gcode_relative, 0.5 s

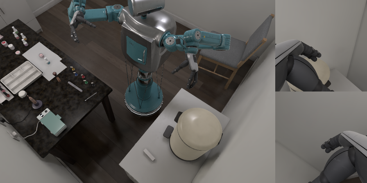R 455 -66 1524, 12 97 -21, 97 -16 -20, 96, tips 15 -12 123, 21 106 124, 4 106 125. L 320 469 1430, 67 -13 -73, -28 -96 -8, 96, tips 15 12 123, 21 -106 124, 4 -106 125. Camera 868 643 2246, -37 -32 -87, -64 77 -1

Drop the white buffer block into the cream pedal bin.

T2 G91 G1 X34.4 Y0.7 Z-67.5 A11.7 B13.4 C-8.5 S96.0
